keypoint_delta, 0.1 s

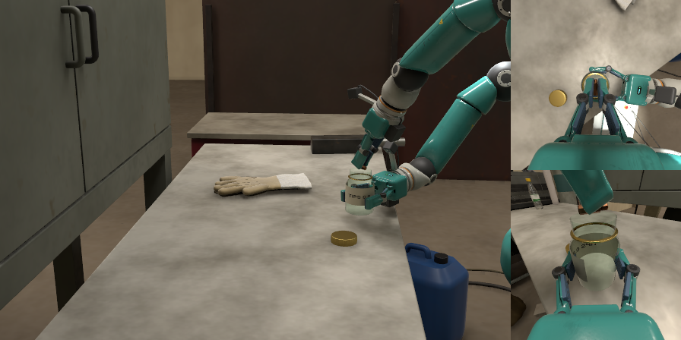R 224 467 1391, -78 9 -62, -63 0 78, 61. L 231 378 1395, -34 87 35, 73 1 69, 7. Camera 524, 0 27 96, 100 1 0

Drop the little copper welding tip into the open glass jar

R500500500494500507506500493 L500500499530501528471500473
